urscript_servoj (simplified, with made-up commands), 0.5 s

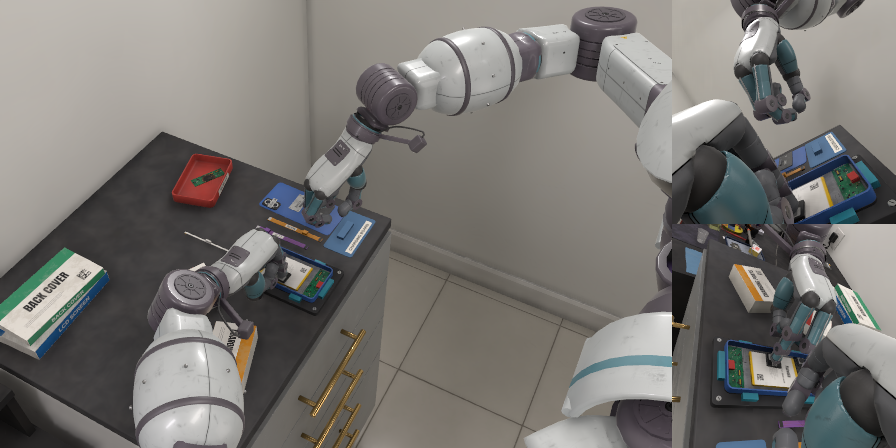R joints 91 60 -74 117 82 -55 -6, 637 -153 975, 0 0 -100, 50 87 0, 5, tips 25 40 133, 27 76 135, 9 54 93. L joints 84 41 -74 92 130 -46 -66, 681 -24 931, -8 -51 -86, -5 86 -50, 0, tips 30 -55 100, 26 -59 153, 8 -54 93. Torso joints 478. Base. Camera 218 628 1911, 32 -60 -73, -88 -47 0
right: servoj([1.5866, 1.0392, -1.2894, 2.0368, 1.4257, -0.9603, -0.0967])
right: rq_move(245)
right: set_thumb([0.025, 0.040, 0.133])
right: set_index([0.027, 0.076, 0.135])
right: set_middle([0.009, 0.054, 0.093])
left: servoj([1.4602, 0.7119, -1.2967, 1.6075, 2.2610, -0.8011, -1.1548])
left: rq_move(255)
left: set_thumb([0.030, -0.055, 0.100])
left: set_index([0.026, -0.059, 0.153])
left: set_middle([0.008, -0.054, 0.093])
set_torso([0.478])
set_base([0.000, 0.000, 0.0000])

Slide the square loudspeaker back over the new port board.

right: set_thumb([0.024, 0.041, 0.133])
right: set_middle([0.009, 0.055, 0.092])
left: servoj([1.4442, 0.7429, -1.2944, 1.6610, 2.2473, -0.7839, -1.1397])
left: set_index([0.025, -0.062, 0.154])
left: set_middle([0.009, -0.054, 0.093])
set_base([0.000, 0.000, -0.0001])
